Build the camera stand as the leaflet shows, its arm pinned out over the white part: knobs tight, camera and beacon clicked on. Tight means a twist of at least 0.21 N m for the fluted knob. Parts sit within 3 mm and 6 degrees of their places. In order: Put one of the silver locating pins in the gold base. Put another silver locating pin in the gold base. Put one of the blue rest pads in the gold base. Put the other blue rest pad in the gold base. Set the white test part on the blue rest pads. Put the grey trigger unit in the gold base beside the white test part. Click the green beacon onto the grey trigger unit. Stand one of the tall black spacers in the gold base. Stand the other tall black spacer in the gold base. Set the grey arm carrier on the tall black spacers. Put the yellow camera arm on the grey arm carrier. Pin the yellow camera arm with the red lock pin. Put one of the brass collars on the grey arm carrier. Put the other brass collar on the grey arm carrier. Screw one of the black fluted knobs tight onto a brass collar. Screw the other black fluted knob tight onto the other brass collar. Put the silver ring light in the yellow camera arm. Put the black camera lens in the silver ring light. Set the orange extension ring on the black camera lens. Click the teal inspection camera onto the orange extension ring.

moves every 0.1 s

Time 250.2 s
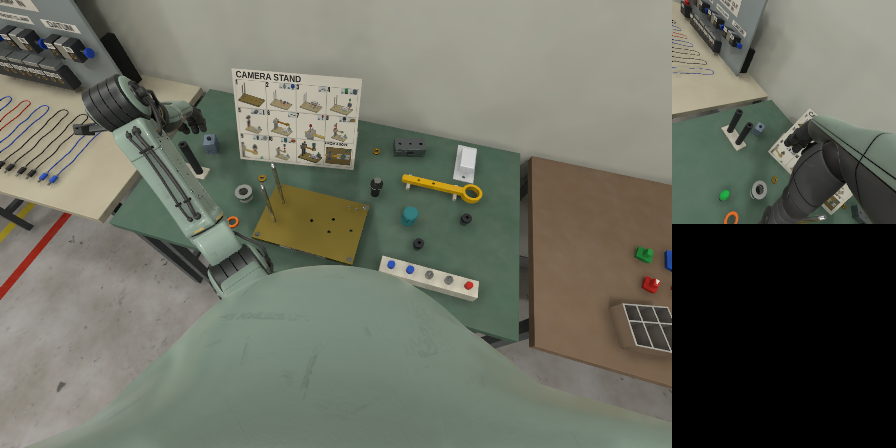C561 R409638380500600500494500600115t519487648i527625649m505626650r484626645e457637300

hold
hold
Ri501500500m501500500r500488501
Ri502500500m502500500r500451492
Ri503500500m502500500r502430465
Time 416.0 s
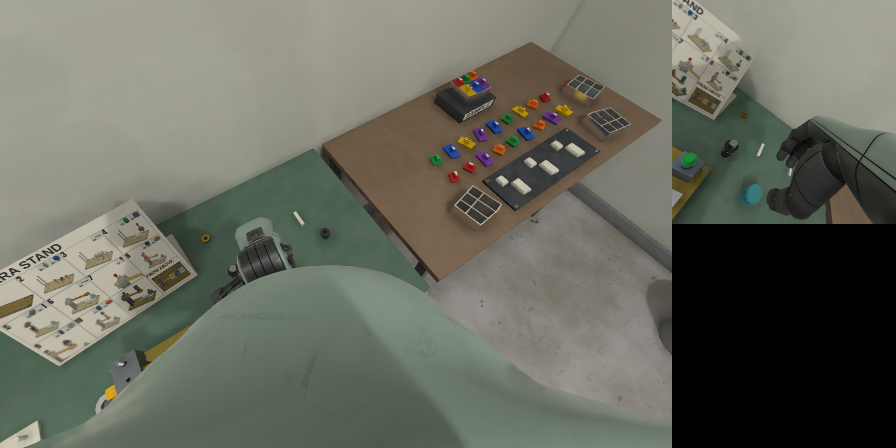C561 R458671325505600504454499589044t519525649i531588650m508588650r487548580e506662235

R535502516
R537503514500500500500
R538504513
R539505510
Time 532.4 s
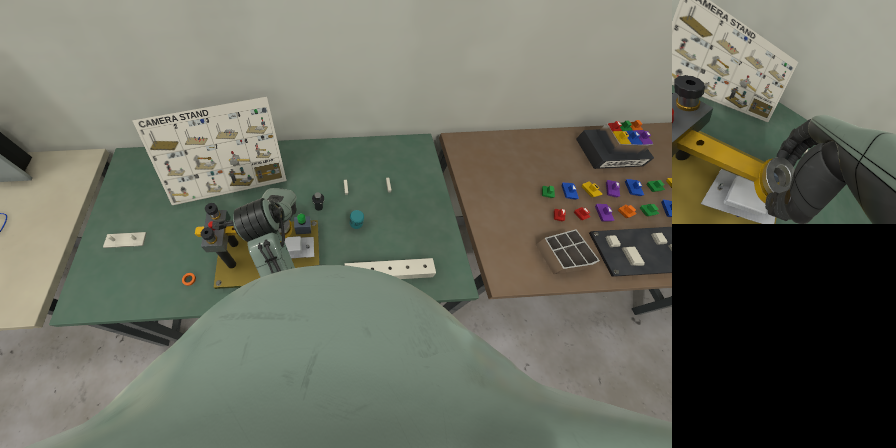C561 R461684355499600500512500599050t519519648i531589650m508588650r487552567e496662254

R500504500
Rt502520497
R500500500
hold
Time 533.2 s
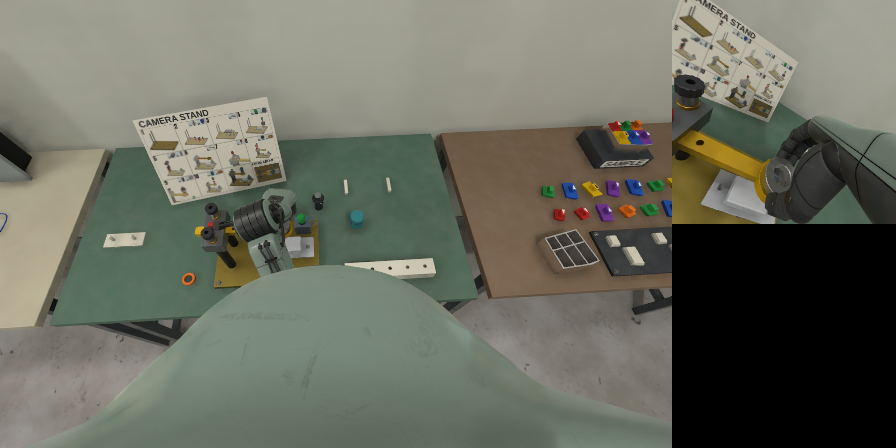C561 R461684355499600500512500599050t519519648i531588650m508588649r487552567e496662254

R500500500t501513499i499494499m500494499
Rt500503500i500499500m500499500
Rt500499500i500501500m500501500
hold
R500500500i500501500m500501500
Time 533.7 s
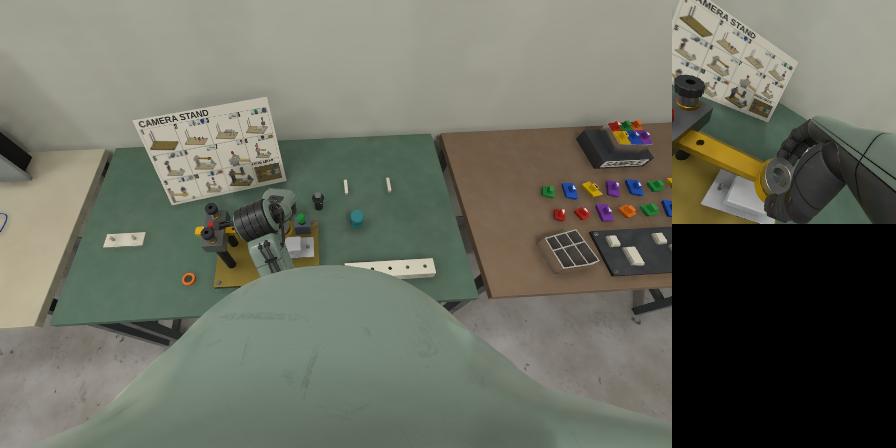C561 R461684355499600500512500599054t519517649i531590650m508589649r487552567e496662254

Rt500499500i500501500m500501500
Rt500497500i500504500m500504500
Rt500493500i500509500m500510500r500498504
Ri500509500m500511500r500497507
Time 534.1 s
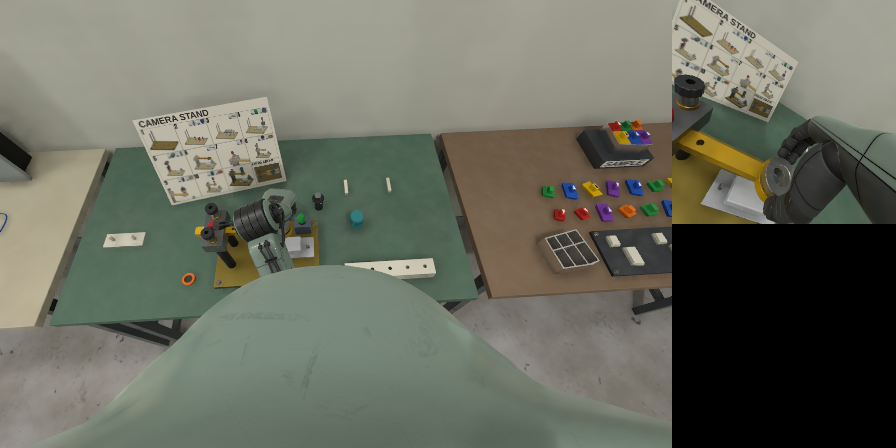C561 R461684355499600500512500599065t519512649i531597650m508597649r487551570e496662254

Rt500497500m500507500r500497508
Rr500499507
R500498500t500501500r500500505
R501489501r500500503
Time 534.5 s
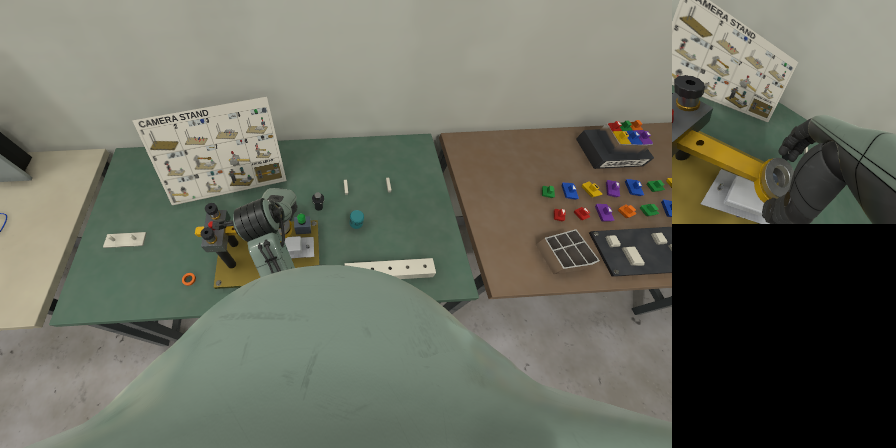C561 R461683355499600500512500599070t519511649i531600650m509601649r487549579e496662254

R504481505
R513482519
R523489534
R527501542
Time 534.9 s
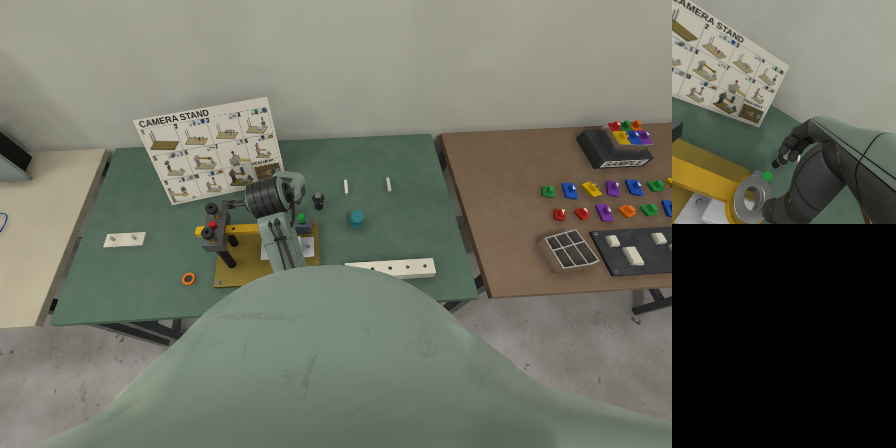C561 R468677366499600500511500599070t519511649i531600650m509601649r487549579e494661263

R526514543
R522525539
R518531536
R516535535501499499500
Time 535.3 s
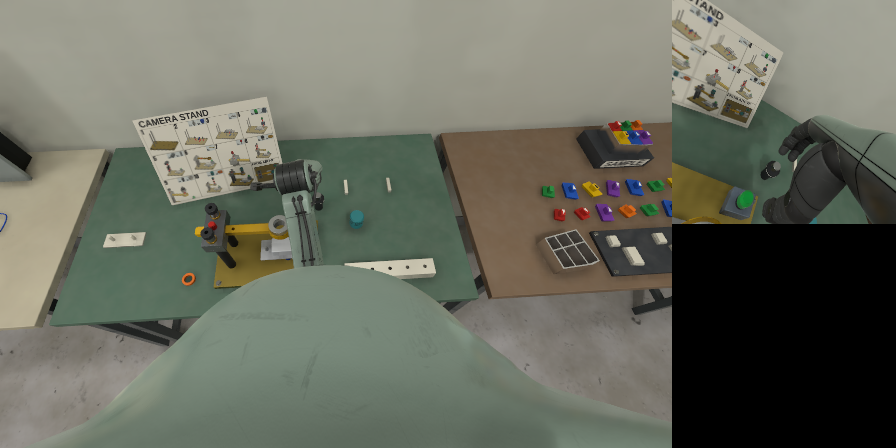C561 R477688383499600499511501599070t519511649i531600650m509601649r487549579e494659272

R515537535
R515536534
R514534531
R510527522
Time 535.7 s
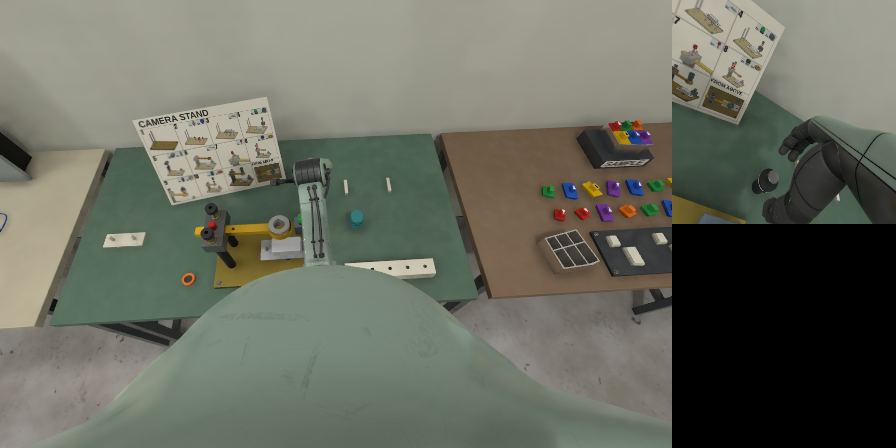C561 R484703397500600498510502599070t519511649i531600650m509601649r487549579e495656282

R505519512
R501510504
hold
hold
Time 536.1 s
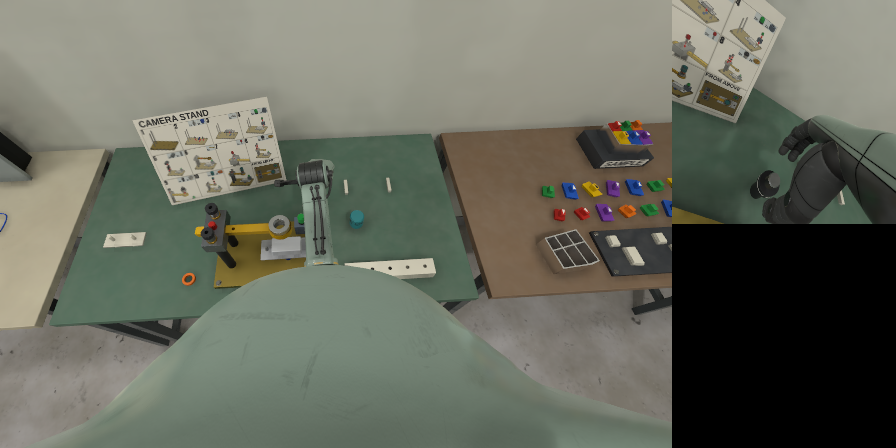C561 R485707399500600500510500599070t519511649i531600650m509601649r487549579e495655284

R500500500
hold
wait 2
R500506500500501500500t500504500i500496500m500497500
R501514500t500505500i500495500m500495500
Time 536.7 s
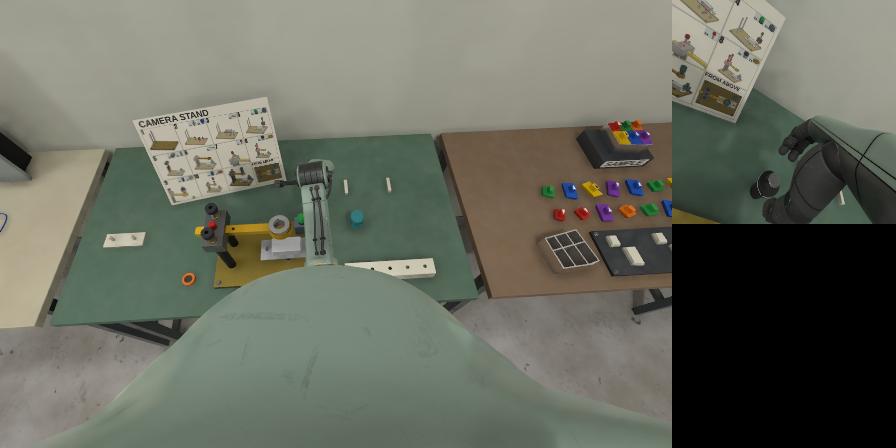C561 R485708400500600500511500599069t519512649i531600650m509600649r487549579e495655284

R501520500t500505500i500495500
R501521500t500504500i500495500m500495500
R500517500t500504500i500495500m500496500
R500512499t500504500i500495500m500496500
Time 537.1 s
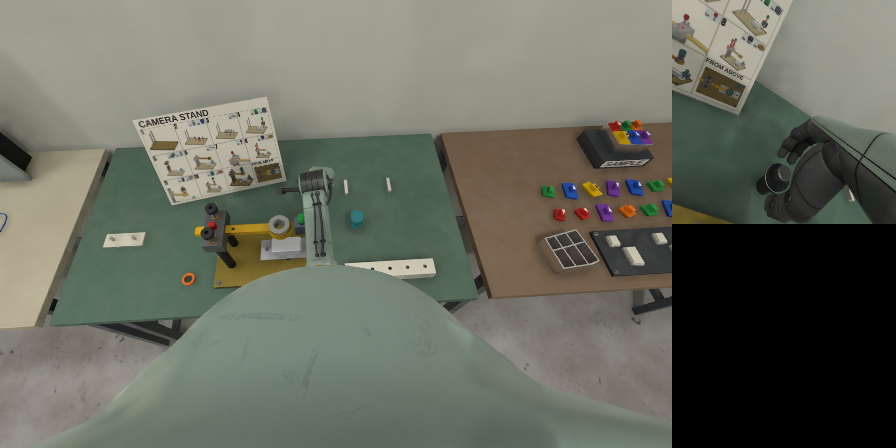C561 R485716400500600500511500599056t519518649i531593650m508594649r487549579e495655284

R500506499t500504500i500495500m500496500
R500502500t500504500i500495500m500496500
Rt500504500i500495500m500496500
Rt500504500i500495500m500496500
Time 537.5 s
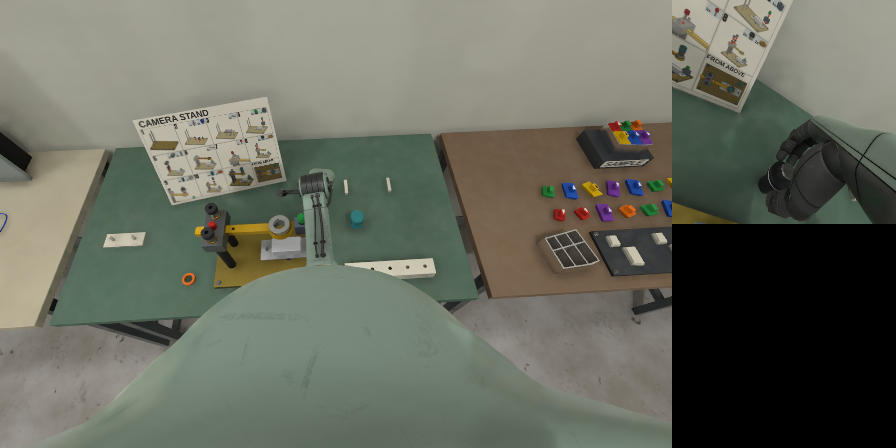C561 R485718400500600500511500599046t520523649i531586650m508589649r487549579e495656284

Rt500504500i500495500m500496500
Rt500504500i500495500m500496500
Rt500504500i500495500m500496500
Rt500499500i499500500m500496501
